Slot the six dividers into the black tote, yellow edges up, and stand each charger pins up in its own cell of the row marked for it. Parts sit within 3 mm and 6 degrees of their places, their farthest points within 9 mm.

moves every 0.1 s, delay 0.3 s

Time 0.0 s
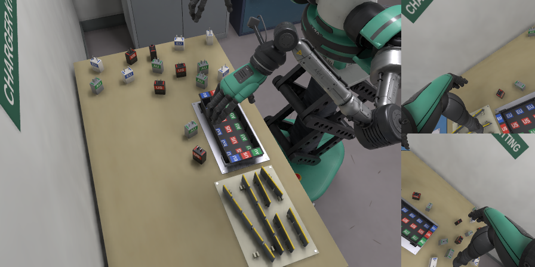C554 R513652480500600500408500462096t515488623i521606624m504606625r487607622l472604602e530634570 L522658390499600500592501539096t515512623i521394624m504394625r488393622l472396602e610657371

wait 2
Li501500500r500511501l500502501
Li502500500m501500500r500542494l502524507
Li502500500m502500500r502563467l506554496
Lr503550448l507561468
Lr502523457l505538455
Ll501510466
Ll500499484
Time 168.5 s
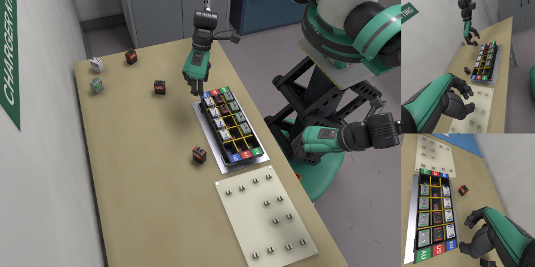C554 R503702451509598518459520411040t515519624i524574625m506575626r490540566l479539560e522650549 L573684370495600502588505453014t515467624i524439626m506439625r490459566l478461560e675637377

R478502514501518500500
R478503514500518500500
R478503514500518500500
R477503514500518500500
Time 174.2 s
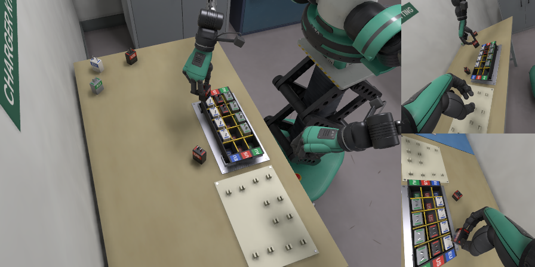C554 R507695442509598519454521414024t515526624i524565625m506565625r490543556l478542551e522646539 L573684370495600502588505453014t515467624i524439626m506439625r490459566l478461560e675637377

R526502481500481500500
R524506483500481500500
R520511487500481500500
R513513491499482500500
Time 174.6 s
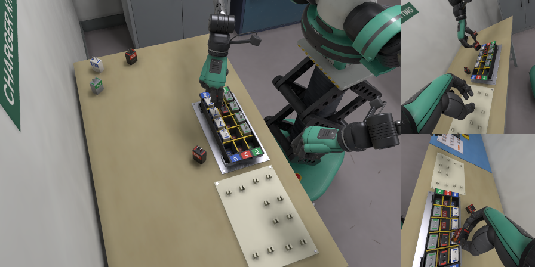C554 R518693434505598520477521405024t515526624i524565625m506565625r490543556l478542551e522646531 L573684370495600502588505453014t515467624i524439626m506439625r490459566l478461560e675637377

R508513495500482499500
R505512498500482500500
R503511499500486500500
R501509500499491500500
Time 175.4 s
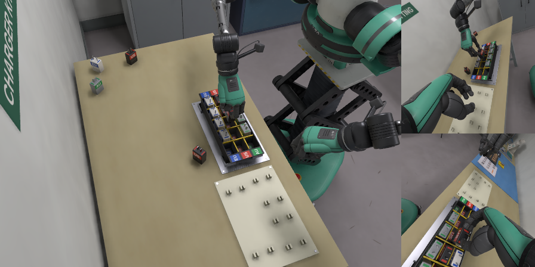C554 R528702426494598520528521406024t515526624i524565625m506565625r490543556l478542551e524654522 L573684370495600502588505453014t515467624i524439626m506439625r490459566l478461560e675637377

R500507501501500499500
R499514501
R500519500e500506499
R500521500e500506500
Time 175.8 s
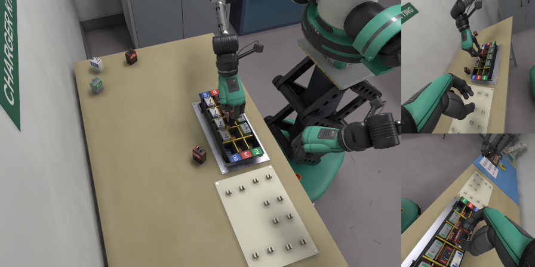C554 R529702426494598519530520407024t515526624i524565625m506565625r490543556l478542551e524654522 L573684370495600502588505453014t515467624i524439626m506439625r490459566l478461560e675637377

R500521501e501508500
R500518501
R501514500
R501510500t500509498i500496499m500496499
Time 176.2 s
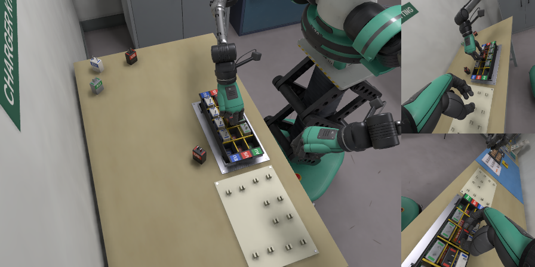C554 R528710426495598520530521407024t515526624i524565625m506565625r490543556l478542551e524657522 L573684370495600502588505453014t515467624i524439626m506439625r490459566l478461560e675637377

R500506500t500503500i500499500m500498500
R499503500t500499500i500501500m500501500
R500501500t500499500i500501500
Rt500499500i500502500m500502500
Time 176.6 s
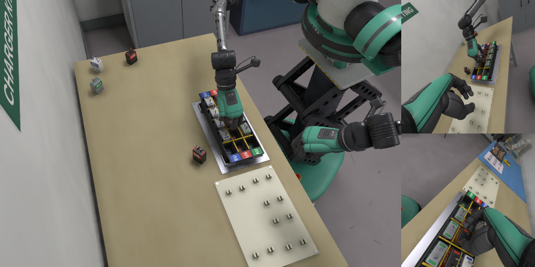C554 R529717426495598520530521407024t515526624i524565625m507565626r490543556l478542551e525660522 L573684370495600502588505453014t515467624i524439626m506439625r490459566l478461560e675636377

Rt500498500i500503500m500503500
Rt500495500i500506500m500507500r500499501l500499501
Rr500499502l501498503
Rt500498499r500498506l500498505
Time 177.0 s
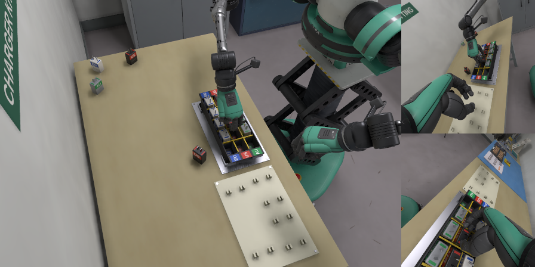C554 R528717426494598520530521407028t515524625i524567625m507567626r490543556l478542551e525660522 L573684370495600502588505453014t515467624i524439626m506439625r490459566l478461560e675636377

R500497501r500499504
R500488501i500501500
R500476500t500501500r500498503l501500502
R500464499r500498503
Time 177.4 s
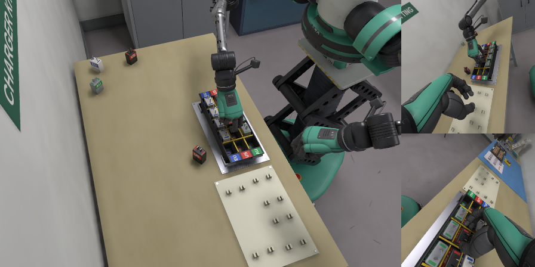C554 R528717426494598520530521407038t515520624i524572625m507573626r490541560l478539555e525660522 L573684370495600502588505453014t515467624i524439626m506439625r490459566l478461560e675636377

R500459500r500499503e499480499
R500472500l500500502e499485499
Rr500501501
R500500500r500501501
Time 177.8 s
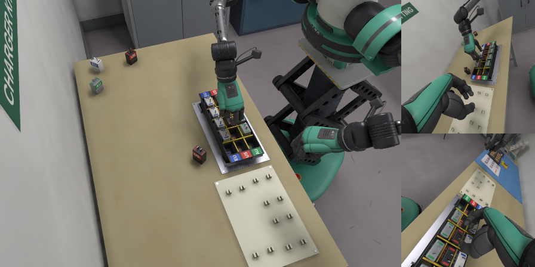C554 R528706426494598520530521407037t515521624i524573625m507573626r490539564l479539557e524657522 L573684370495600502588505453014t515467624i524439626m506439625r490459566l478461560e675636377

Rr500501501
B500500501
B502499508
B506497520
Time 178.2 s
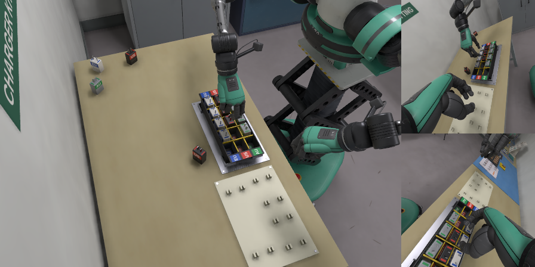C554 R528701426494598520530521407037t515521624i524573625m507573626r490540565l479539559e524653522 L573684370495600502588505453014t515467624i524439626m506439625r490459566l478461560e675637377

R500500500 B510495535
B513493548
B516491559
B518490567
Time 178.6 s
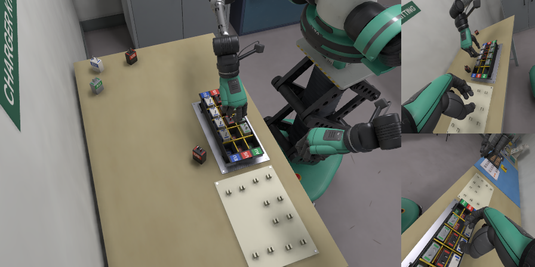C554 R529701423494598520533521408037t515521624i524573625m507573626r490540566l479539559e522653519 L576683369495600501589505455014t515467624i524439626m506439625r490459566l478461560e677637379

B519490571
B520490573
B520491571
B518491566
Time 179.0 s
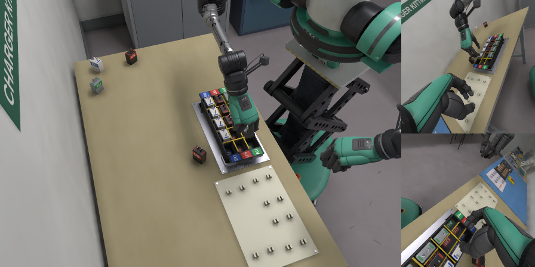C554 R536701406490598518550521416037t515521624i524573625m507573626r490540566l479539559e512653501 L592684361495600501596505473014t515467624i524439626m506439625r490459566l478461560e689637389

B515492558
B513493548
B509495535
B505497520
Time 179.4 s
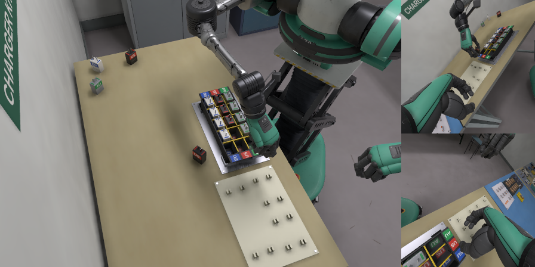C554 R546701390487598517565521427037t515521624i524573625m507573626r490540566l479539559e504653476 L609684356495600500600505492014t515467624i524439626m506439625r490459566l478461560e701637404

hold
hold
hold
hold
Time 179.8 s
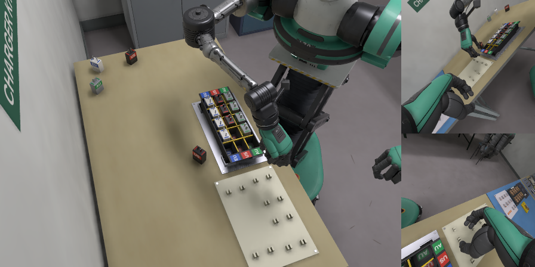C554 R554701382485598515573521435037t515521624i524573625m507573626r490540566l479539559e502653463 L620684356495600499600505503014t515467624i524439626m506439625r490459566l478461560e706637413

hold
R483501513500505499500
R467502527499510499500
R458502534498512499500
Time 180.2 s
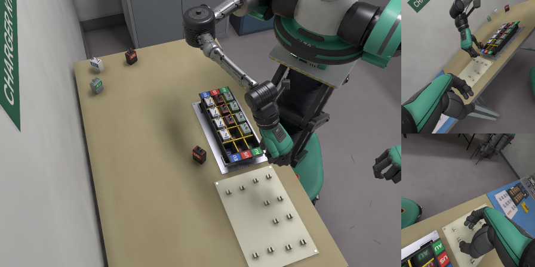C554 R554701382485598515572521434037t515521624i524573625m507573626r490540566l479539559e502653463 L620684356495600499600505503014t515467624i524439626m506439625r490459566l478461560e706637413

R457502535499512499500e470500548
R456502535499512498500e474499550
R457502535499511498500e479500551
R457503535499511499500e484501551
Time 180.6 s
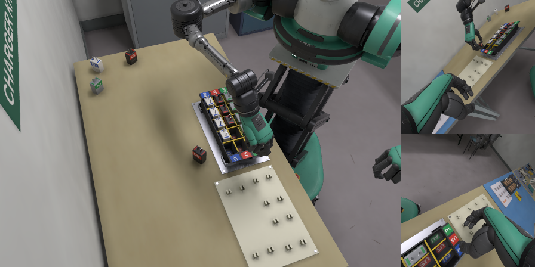C554 R540702393488598514563519424037t515521624i524573625m507573626r490540566l479539559e492654476 L620684356495600499600505503014t515467624i524439626m506439625r490459566l478461560e705637413

R456503535499512499500e489501550
R456503536499512499500e493501550
R456502535499511500500e496500550
R457503535499511500500e500499549
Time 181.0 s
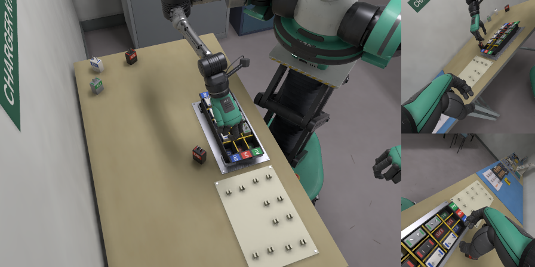C554 R524703406492599514551516415037t515521624i524573625m507573626r490540566l479539559e483654498 L620684356495600499600505503014t515467624i524439626m506439625r490459566l478461560e706637413

R457503534499512499500e504498547
R456502534499512499500
R456503535499512500500
R457504535499511500500
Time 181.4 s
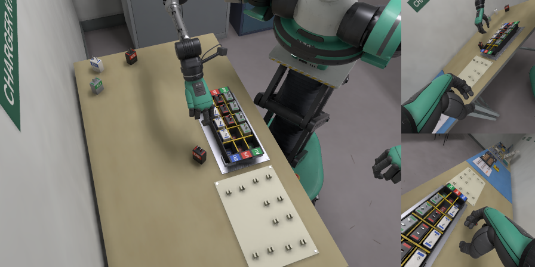C554 R502705424496599512533513407037t515521624i524573625m507573626r490540566l479539559e481654521 L620684356495600499600505503014t515467624i524439626m506439625r490459566l478461560e705637413

R457502535499511500500
R456502535499512500500
R456503535498512500500
R456503535498512500500
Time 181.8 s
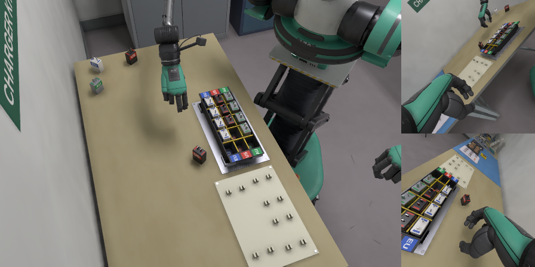C554 R486706437499599510518510402037t515521624i524573625m507573626r490540566l479539559e485653539 L620684356495600499600505503014t515467624i524439626m506439625r490459566l478461560e705636413

R456502535498512500500
R457503535499511501500
R457503534499511501500
R456502535499512501500
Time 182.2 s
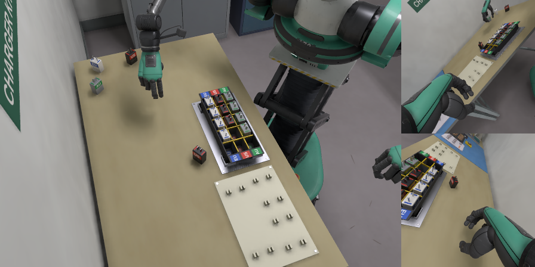C554 R464707454501600507498507400037t515521624i524573625m507573626r490540566l479539559e491651552 L620684356495600499600505503014t515467624i524439626m506439625r490459566l478461560e705636413

R456503535498512501500e506500509
R457503535498512501500e504502506
R457503535499512501500e502502504
R457502535499512501500e500501501
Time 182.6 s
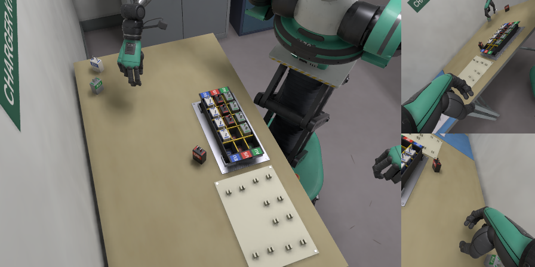C554 R446708470502600505481505402037t515521624i524573625m507573626r490540566l479539559e496650559 L620684356495600499600505503014t515467624i524439626m506439625r490459566l478461560e705636413

R457503535498511501500
R457503535498511501500
R457503535499512501500
R457502534499512502500
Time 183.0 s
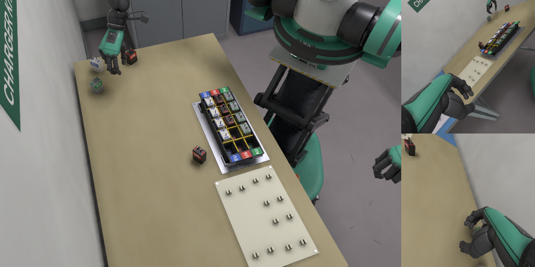C554 R429709483502600502466502406037t515521624i524573625m507573626r490540566l479539559e497650560 L620683356495600499600505503014t515467624i524439626m506439625r490459566l478461560e705637413

R459502533499511502500
R465502528499509501500
R473502521500506501500
R485501512500503501500
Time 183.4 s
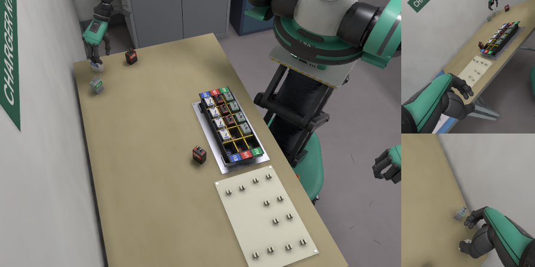C554 R408711500500600498448499414037t515521624i524573625m507573626r490540566l479539559e495651557 L620684356495600499600505503014t515467624i524439626m506439625r490459566l478461560e705637413

hold
hold
hold
R501507495501494500500
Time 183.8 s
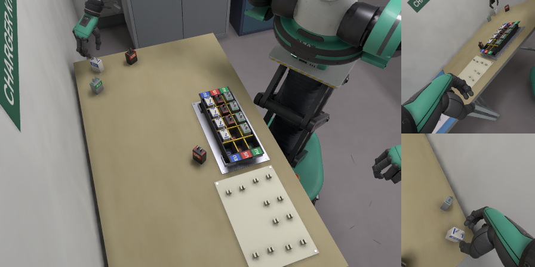C554 R399712507500600497442498418037t515521624i524573625m507573626r490540566l479539559e491653551 L620684356495600499600505503014t515467624i524439626m506439625r490459566l478461560e705637413

R502514491501489500500
R502518492500491500500
R501517498t500502500i500498500m500496499
R500512501t500504500i500495500m500494499
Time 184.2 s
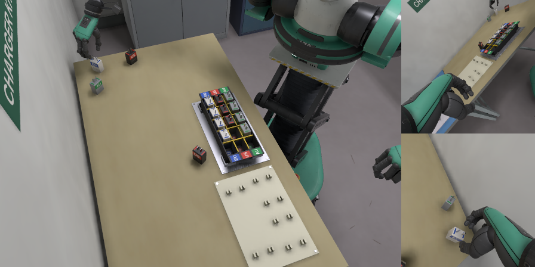C554 R399714506500600498447498415037t515521624i524573625m507573626r490540566l479539559e490653550 L620684356495600499600505503014t515467624i524439626m506439625r490459566l478461560e705637413

R500507500
Rt500504500i500495500m500495500
R500501500t500503500i500495500m500496500
Rt500503500i500495500m500496500
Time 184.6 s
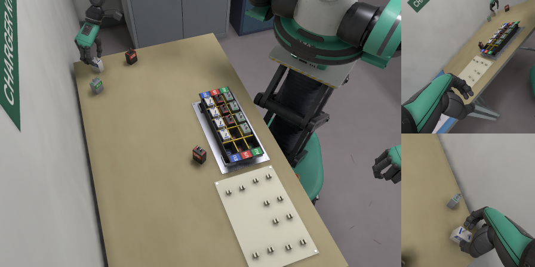C554 R399720505500600498452498413031t515523624i524570625m507569625r490540566l479539559e488655547 L620684356495600499600505503014t515467624i524439626m506439625r490459566l478461560e705637413

Rt500500501i500495500m500498500
Rt500501500i499499500m500499500
Rt501507498i499499499m500498499r500500499l500500499
Rt501512497i499497499m500497499r500500497l501500497
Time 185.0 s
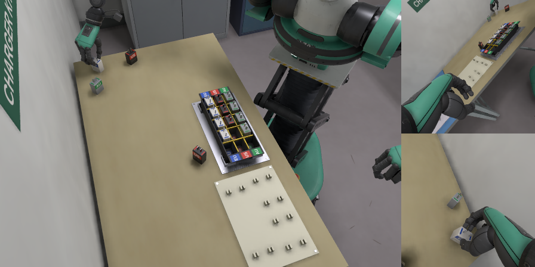C554 R399721505500600498452498413024t515526624i524565626m507565625r490540566l479539559e488655546 L620684356495600499600505503014t515467624i524439626m506439625r490459566l478461560e705637413

Ri499495498m499496498
R501498499t501510497i499493498m499494498r500500497
R507492495500501500500r500500497l500500498
R513486489500502500500l500500498
